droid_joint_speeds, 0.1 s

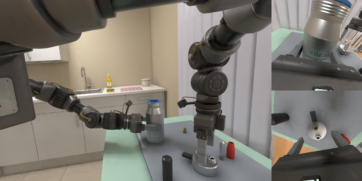R joints 105 64 -126 103 -68 1 -136, 445 -491 80, -1 0 -100, 99 -12 -1, 94. L joints 58 -9 -110 68 27 -21 -113, 545 -282 91, 55 -83 -13, -84 -55 0, 79. Torso joints 778. Base. Camera 12 -521 339, 83 53 -16, 53 -84 -6

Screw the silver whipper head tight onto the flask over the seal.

[-0.11, -0.05, -0.01, -0.04, 0.10, -0.04, 0.02, 0.15, 0.00, 0.00, 0.00, 0.00, 0.00, 0.00, 0.00, 0.37, -0.001, 0.000, 0.000, 0.00]
